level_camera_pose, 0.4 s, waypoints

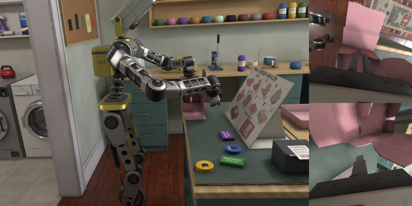R 295 443 1352, 15 74 66, -15 -64 75, 0. L 209 445 1578, 9 100 -1, 99 -9 -4, 15. Base. Camera 1375, -2 30 95, 100 5 0
R574611588515574566485436575000 L552611645509600499599491496015 B500500500

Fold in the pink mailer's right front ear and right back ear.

R574617591516574566484436575000 L552612645509600499600491496016
